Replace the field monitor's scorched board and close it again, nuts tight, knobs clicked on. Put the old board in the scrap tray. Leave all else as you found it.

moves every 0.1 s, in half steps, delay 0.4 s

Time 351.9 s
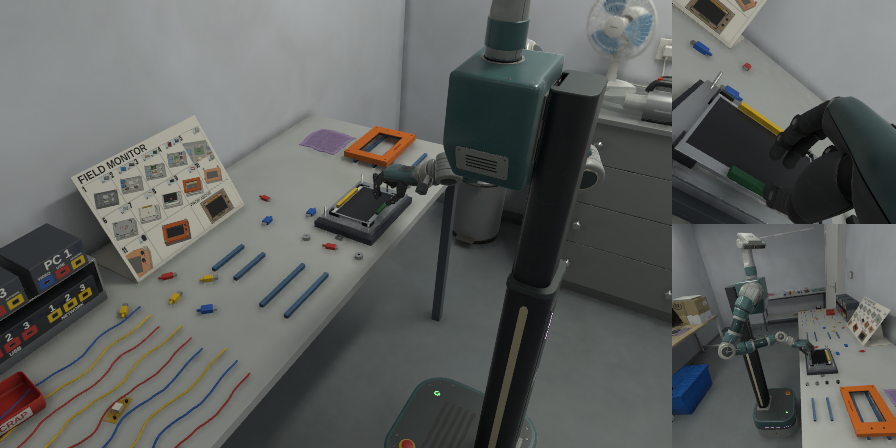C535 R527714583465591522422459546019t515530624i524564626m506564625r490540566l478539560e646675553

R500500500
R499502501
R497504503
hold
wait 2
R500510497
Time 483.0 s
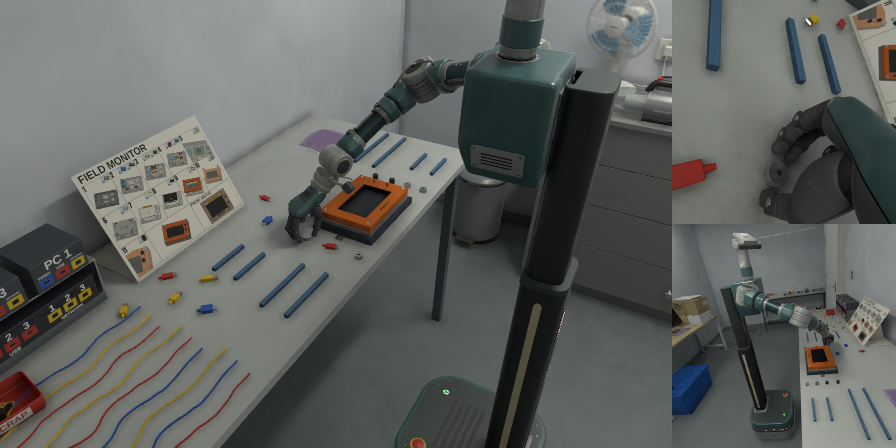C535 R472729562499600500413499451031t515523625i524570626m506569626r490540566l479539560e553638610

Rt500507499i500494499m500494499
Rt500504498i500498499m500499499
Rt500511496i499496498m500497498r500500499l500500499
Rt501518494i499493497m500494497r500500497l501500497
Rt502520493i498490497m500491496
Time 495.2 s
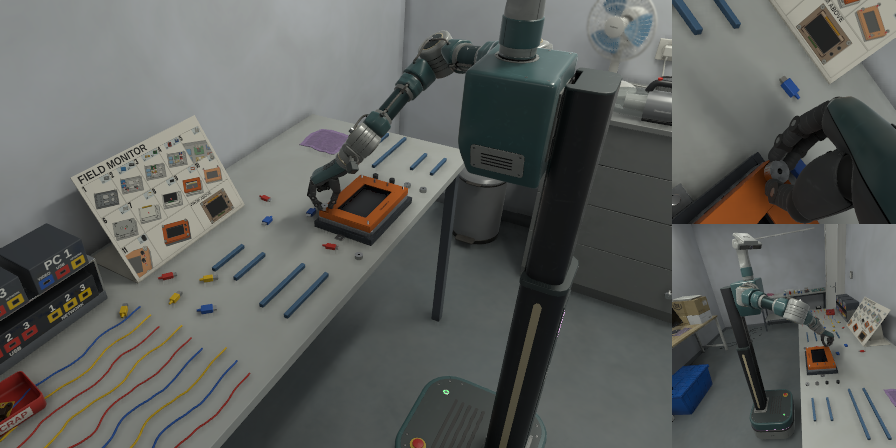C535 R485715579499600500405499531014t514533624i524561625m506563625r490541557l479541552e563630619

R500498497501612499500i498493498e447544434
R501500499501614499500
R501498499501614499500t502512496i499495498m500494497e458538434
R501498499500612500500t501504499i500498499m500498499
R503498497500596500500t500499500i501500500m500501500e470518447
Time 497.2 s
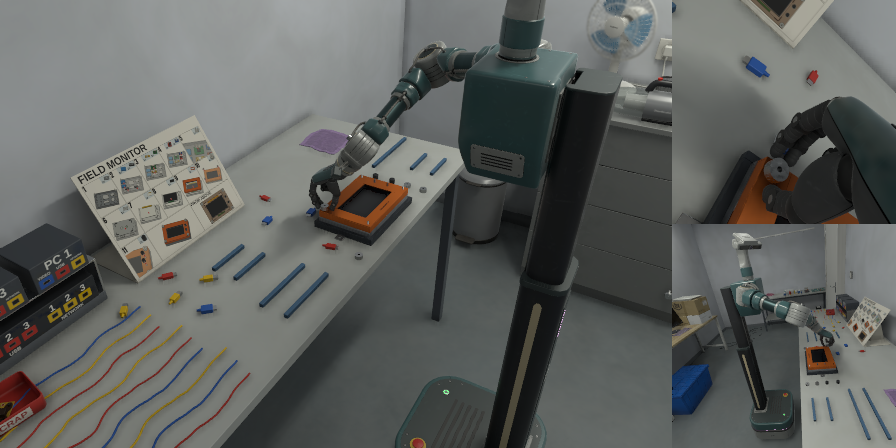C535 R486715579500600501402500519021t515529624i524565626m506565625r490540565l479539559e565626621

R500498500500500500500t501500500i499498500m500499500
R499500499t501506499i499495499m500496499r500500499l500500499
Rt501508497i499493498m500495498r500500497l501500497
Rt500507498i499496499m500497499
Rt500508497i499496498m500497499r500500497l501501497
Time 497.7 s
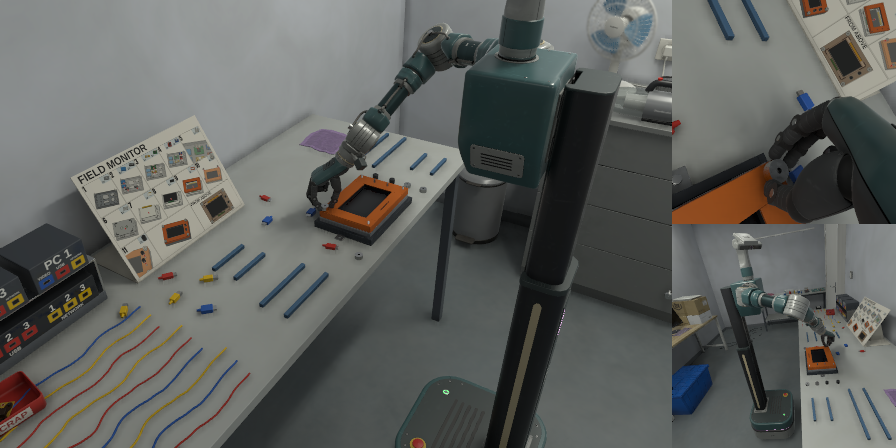C535 R485715579499600501401499490017t515532624i524564626m506565625r490540566l478539560e565620622

R500498497500526500500t500511497i499494499m500496499r500500497l501501497
R500498497500568500500r500500497e503548491
R498498496500600500500t501511497r500500497l500500498
R498498496500612500500t502511497i499493498m500495498r500500497l500500498e462558465
R498500496500614500500t502512496l500500498
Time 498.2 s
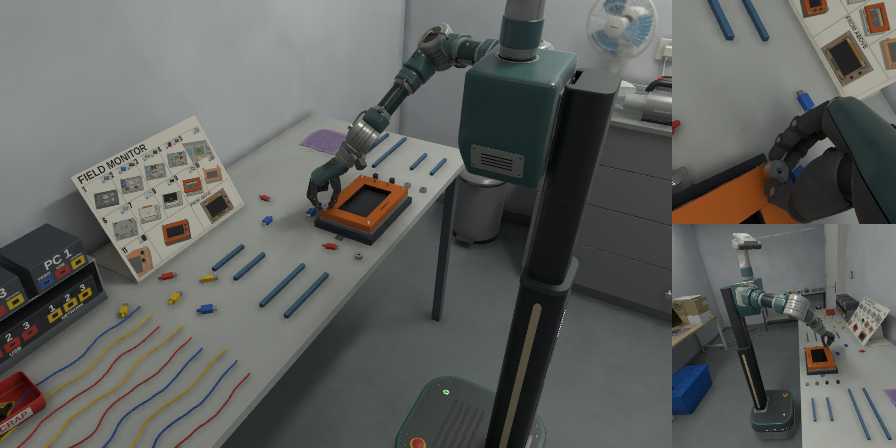C535 R485715579499600501400499491014t515533624i524562625m506562625r490540563l479539556e565622622

R497500497501614501500t503514495i499493497m499494497r500501498l500501498e440550444
R500498497501612499500t503516494i498492497m499494497
R500498497501612499500t503517494r500501499
R499498499501614499500m500494498r499501499l500501499e449544431
R501498499501614499500
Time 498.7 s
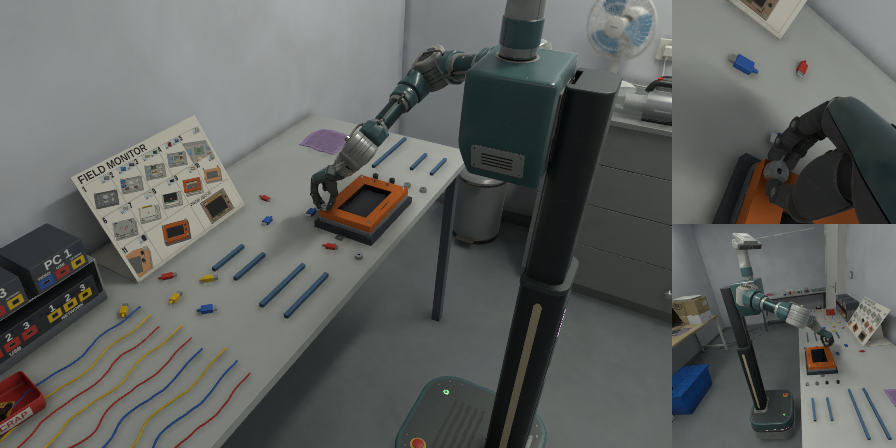C535 R485715579499600499441500581013t514533624i524561625m506562625r490540558l479540552e556637613

R501498499500612500500t502508498i499496499m500497499
R501498499500612500500t501500500i500499500m500500499r501499501l500499501e464526439
R501498499500562500500t500499500i500501500m500501500
R503498497501476499500t500499500i500502500m500502500
R503498497500412500500t500498500i500502500m500502500e521472547
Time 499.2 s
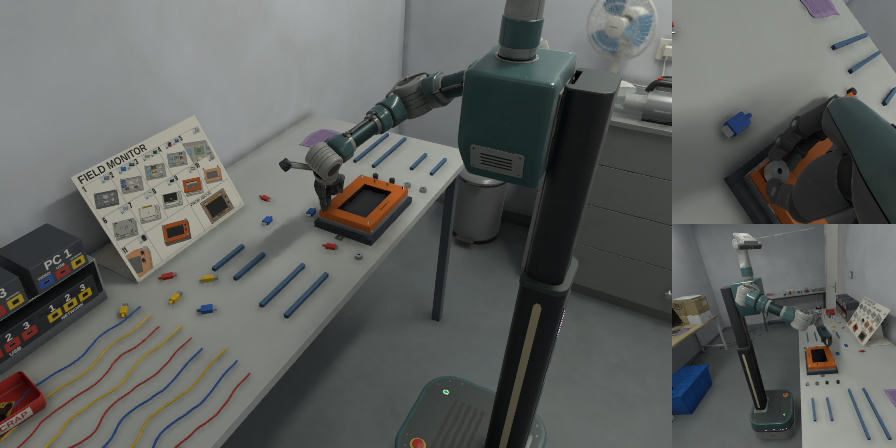C535 R485715578500600499529501596013t514534624i524562625m506562624r490542557l478541551e545649595

R503500497501388501500t500498500i500503500m500503500
R503500500501386501500t499498500
R501500499500386500500m499500500e542454566
R500498497500388500500t500498500m500499500r500499502l500500502
R503498497500388500500m501500501l500500503e553450560
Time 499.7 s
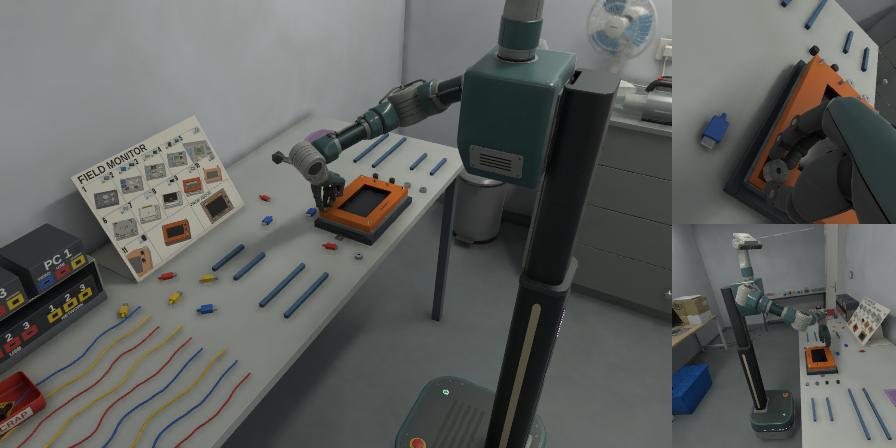C535 R485715578500600499517501599019t515530624i524565626m506565624r491540558l478540552e546646599

R503498497500388500500m501501501r499501504l500499503
R501498499500388500500t501499500r499501504l500500502e556446552
R501500499500388500500t501504500i500494500m500495500r499500506l501499505
R501498499500388500500e527434530
R500498500499412501500i500494500m500499500
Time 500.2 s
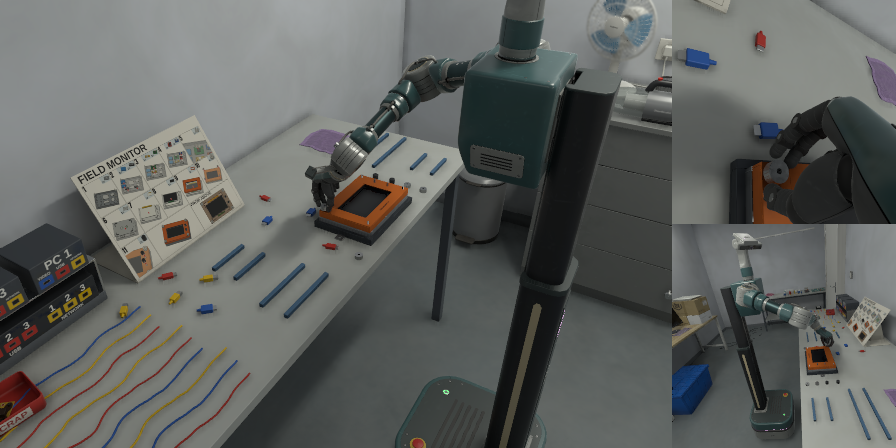C535 R485715579500600500431500573023t514528624i524566626m506566625r491540560l478540554e559634616

R499496499499456501500t500504500i499499499
R500498497m500502500
Rt500502499i499494498m500498499
Rt501507497i499491498m500494498r500501498l500500498
R499500499500526500500t501509497i499490498m500493498r500500497l501500497
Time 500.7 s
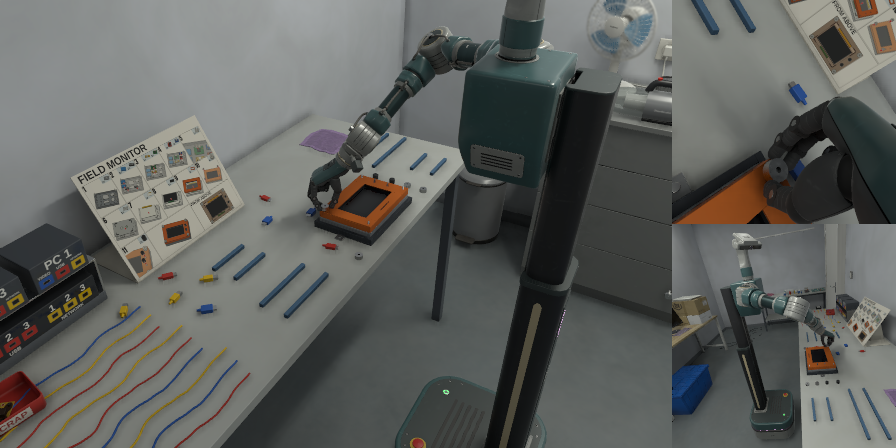C535 R485715579499600501401499490016t515532624i524563626m506563625r490540566l479539560e565620622

R500500497500568500500t501511497e501550490
R500498497500600500500t502512497r500500497l501501497
R500498497500612500500t502513496i498491497m500495498r500500497e465562464
R500498497500614500500t502515495m500494497r500500497l500500498e447554454
R498498496501614501500t503516495i498490497m499493497r500500497l500500498
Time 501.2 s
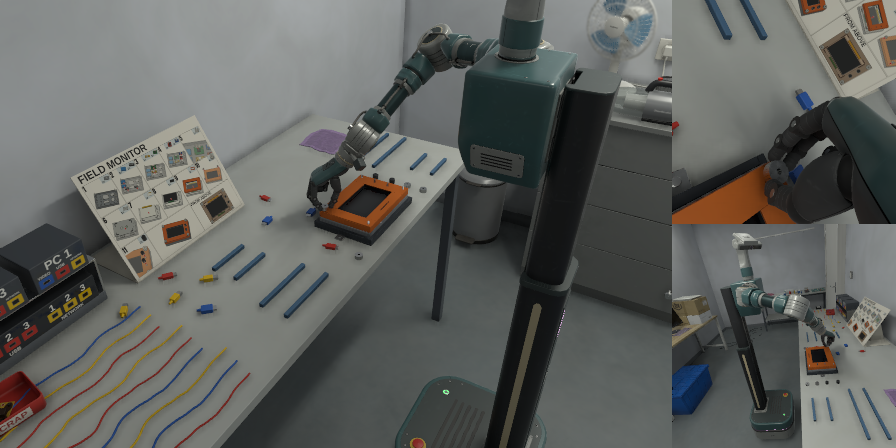C535 R485715579500600500401500511013t515533624i524561626m506561625r490540564l479539557e565625621

R500498497501614501500l500500498e441550437
R499498499500612500500r500501497l500501498
R499498499501612499500l500501498e449544431
R499498499501614499500
R499498499500614500500t501509498i499495499m500497499e458534434
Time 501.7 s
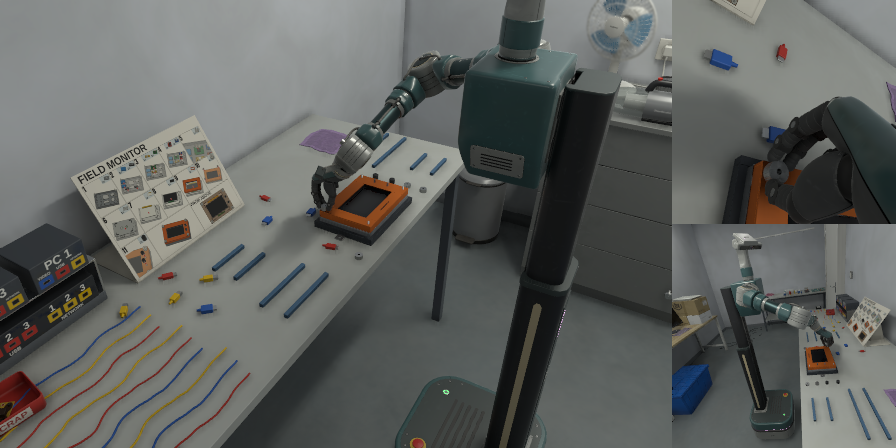C535 R485715579499600499459500591012t515533624i524560626m506561625r490540559l479540553e554640609

R500498497500612500500t501500500i499500500m501500500r500499501l500499501
R500498497500562500500t500499500i500501500m500501500e478508465
R501500496500476500500t501499500i500501500m500501500r500500501
R501500499500412500500t500498500i500501500m499501500e519470547
R504500498500388500500t500497500i500502500m500502500
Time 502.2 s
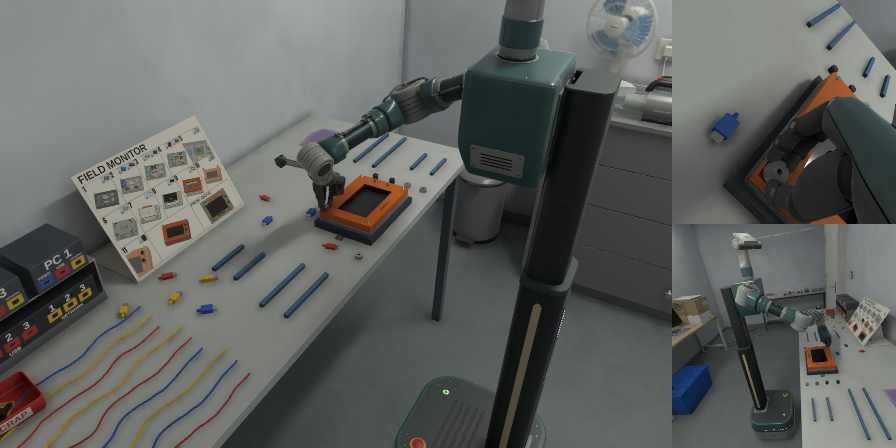C535 R485715578500600499548501588013t514532624i524560626m505561625r490541557l478541552e543650592

R501498499500386500500t500496500i500503499m500504499
R503500497501386499500m500502499e543456565
R501498499501388501500i500504500m500501500r500500502l501500502
R503498497500388500500i499502500m501501501r500500504l501498503e556452563
R503498497500388500500r500499504l501499505e557448559
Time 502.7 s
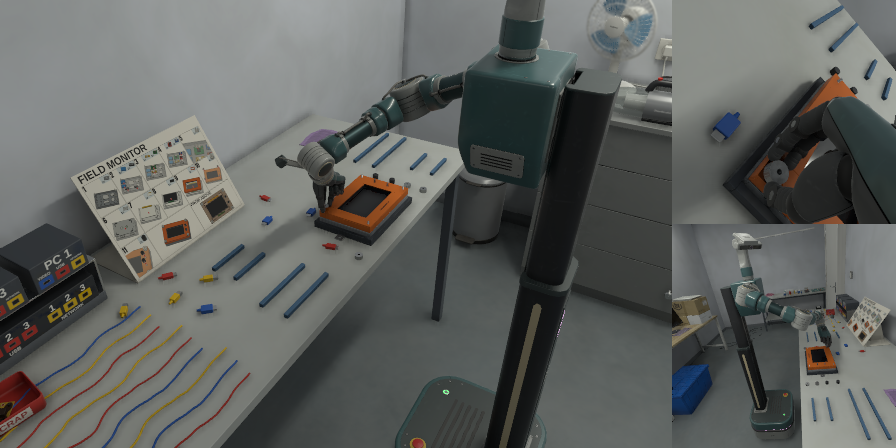C535 R485715579500600499496501600021t514528624i524564626m505565625r490540559l478540553e548644603

R501498499500388500500r500500502
R501500499500388500500t500505500i500494500m500495500r500500504l500501504e550444544
R500500500500388500500
R500498500499412501500i500494500m500495500e505438515
R499496499497456500500t500504500i500499499m500501499
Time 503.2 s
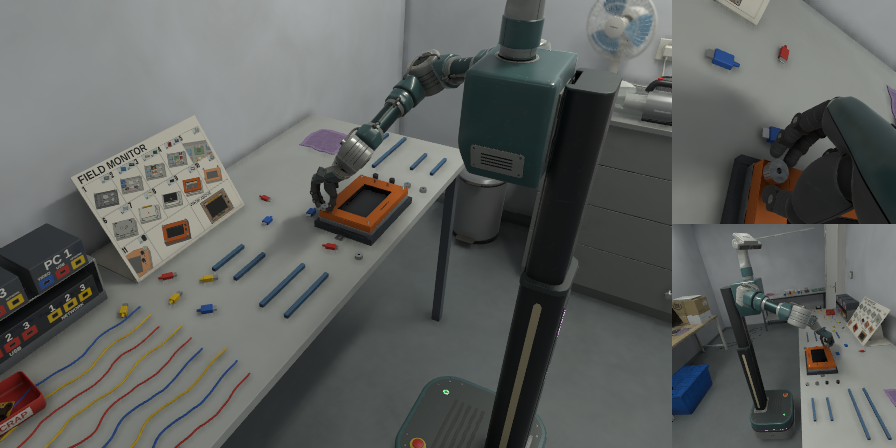C535 R485715579500600501412500548024t515527624i523567626m506567625r490540563l479539557e562631618

Rt500504500m500502500
R501498499t501502499i500495499m500497499
Rt502509497i499492498m500493498r500501498l500500498
R500500497500526500500t502515495i498489497m500491497r500500497
R498500496500570500500t502516495i498489497m500491497r500500497l501500497
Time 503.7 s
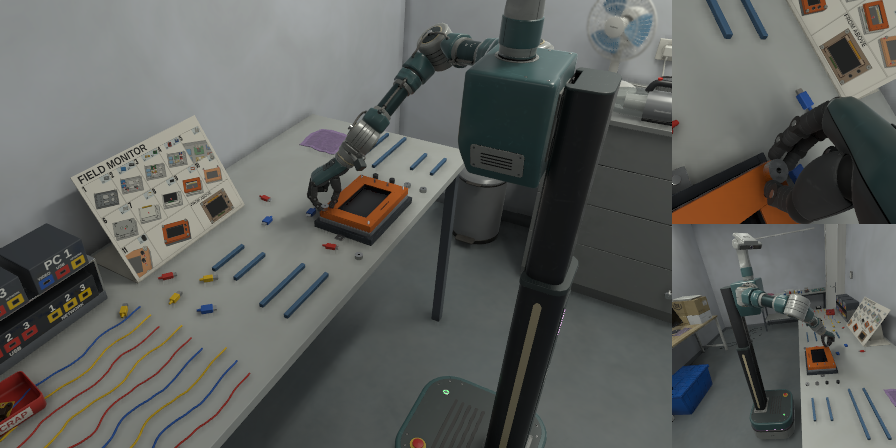C535 R485715579500600501401500489016t514532625i524563625m506564625r490540566l479539560e564619622

R500498497501600501500t502517494r500500497e491568481
R500498497501612501500t503517494r500500497l501501497
R498500496501614501500r500500497e447554454
R498500496500614500500r500500497l500500498
R497498497500614500500r500500497l500500498e441548437
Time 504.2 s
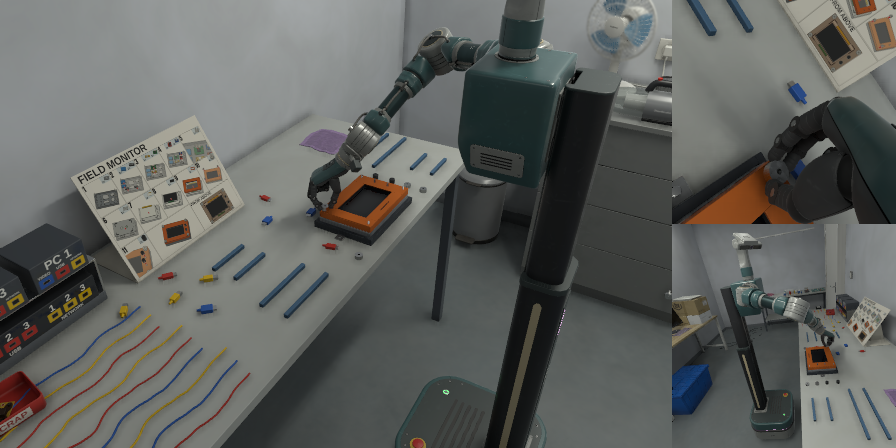C535 R485715579500600500402500521013t514533624i524561626m507561625r490540563l479539557e564629620

R497498497500614500500
R499498499501614499500r500501498l500501498e448542433
R500498497501614499500
R500498497500612500500t502509498i499496499m500496499
R500498497500612500500t499500500i500499500m500500501r500499501l500499501e464526436
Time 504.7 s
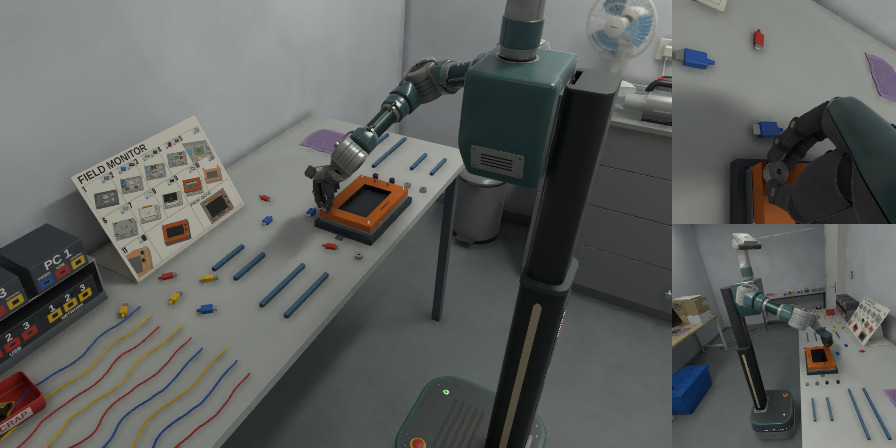C535 R485715579500600499468501595013t514533624i524560626m507561625r491540558l479540554e551643606

R500500497500564500500t500499500i500501500m500501500
R500500497500476500500t500499500i500501500m500502500
R503500497500410500500t501498500i500502500m500502499e523474549
R503498497500388500500t500497499i500502499m500502499
R501498499500386500500t500496499i500504499m500504499e535456565
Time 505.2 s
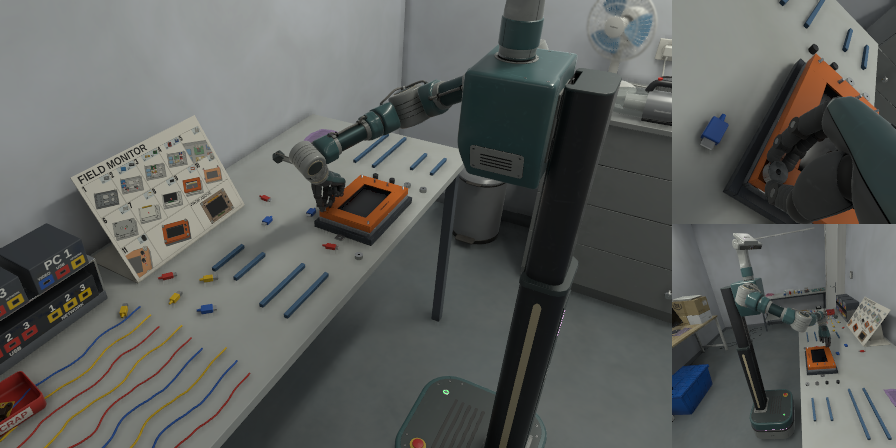C535 R485715578500600499563501577015t513531624i525562626m507562626r491540558l478540553e542650591

R501500499501388501500t500498500m500503500r500500501l500500501
R503500497501388501500i499503500r500500502l500500502e548452563
R503498497500388500500t501500500r499501505
R501498499500388500500t501500500l500500502e557448559
R501498499500388500500r500500503
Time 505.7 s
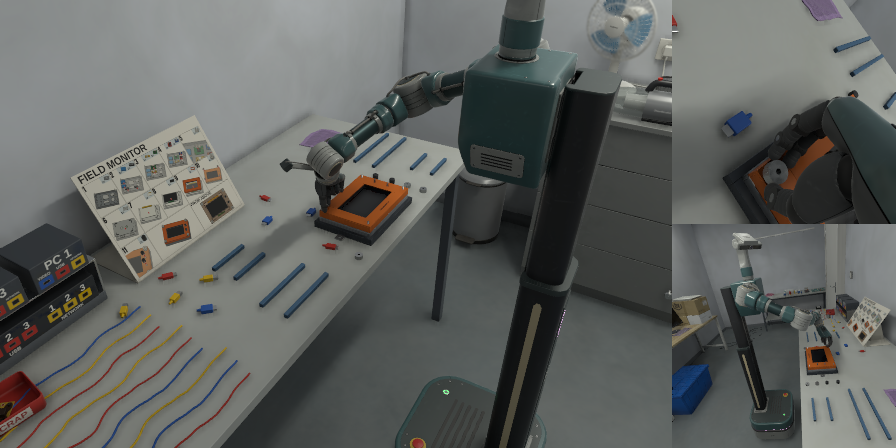C535 R485715579500600500476500597024t514527623i525566625m507567625r491540558l478540553e551641606

R501498499500388500500t501503501i500496500m499495500r500500504l501499504e548446542
R501498499500388500500r500500503
R500498500499414501500t500504500i500495500m500495500e503440514
R499498499499456501500t500505500i499500500m500501500
Rt500505500
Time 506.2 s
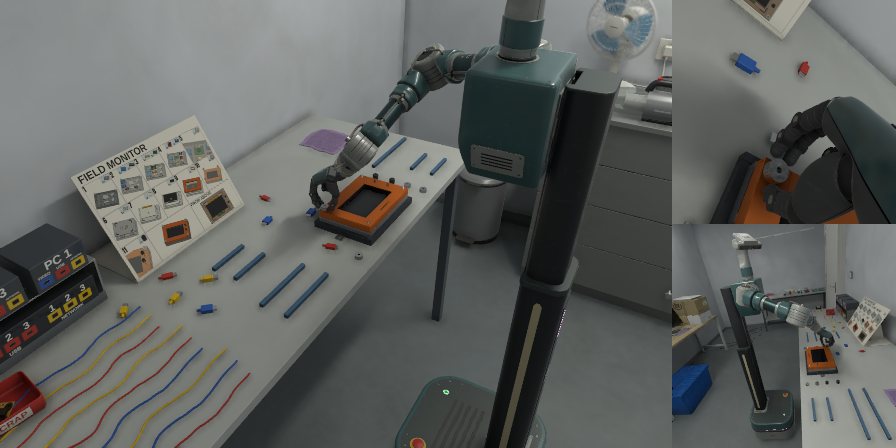C535 R485715579500600501408500539024t515527624i524567625m507567625r490540564l478540556e564628620

R500498497t501500500i500499500m500499500
Rt501505498i500495499m500494499r500500499
R499500499500526500500t501507497m500494498r500500497l500500497
R498500496500570500500t501508497i499495498l501500497
R498498496499602501500t501510497m500496498r500500497e489566479
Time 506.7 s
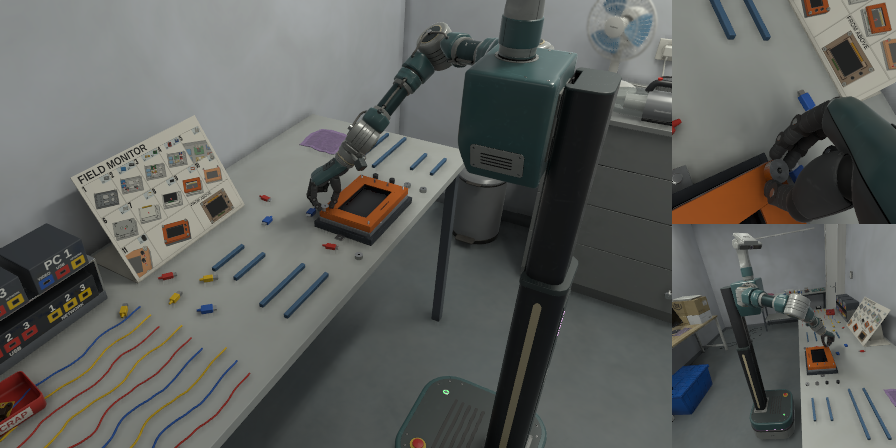C535 R485715579499600501401499489017t514532625i523565626m506565626r490540566l479539559e564620622

R498498496499612501500t502512497i499495499r500500497l501501498
R497498497501614501500t502513496i499494498m500494498l500500498e447554454
R497498497501614499500t503515495i499493498r500500497l500500498
R497498497501614499500t503517495i499492498m499493498l500500498e440548438
R497498497500614500500m499493497r500501497l500501498
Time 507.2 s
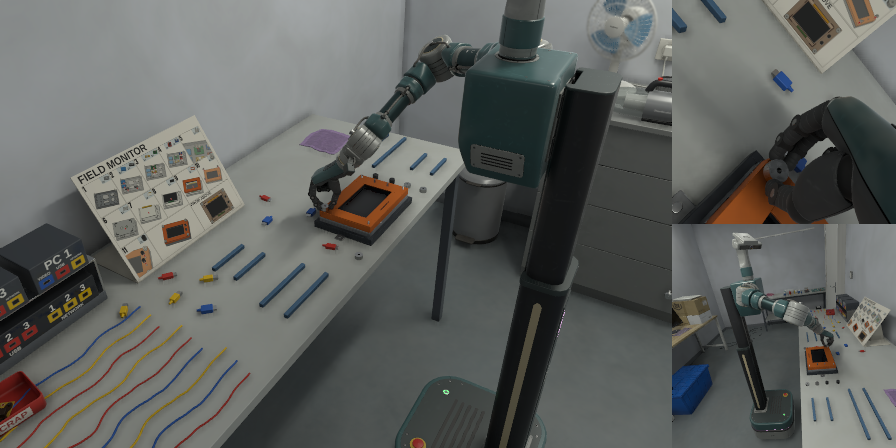C535 R485715579500600500409500541014t514533624i523563625m506562625r490540563l479539556e562632618

R499498499501614501500l500501498e451544432
R500498497501614499500r500501498
R499498499501614499500t502508498i499496499m500497499r500500499e458534431
R499498499500614500500t499500500i500500499m500500501r500499501l500499501
R501498499500564500500t500499500i500501500m500501500e475508466
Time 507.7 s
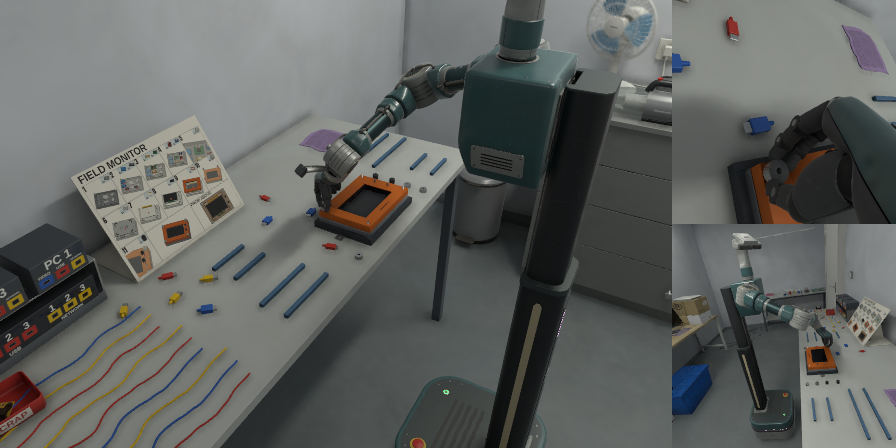C535 R485715578499600499498501600013t514533624i524562625m506561625r490541558l479540552e549645602

R503498497501476499500t501499500i500502500m500501500r500500501l500500501
R501498499501412501500t501498499i500502500m500502499
R503498497500390500500t501498500i500503500m500503500e530464561
R503500497501386499500t500497500m500503500
R501500499501386499500r500500502l500500501
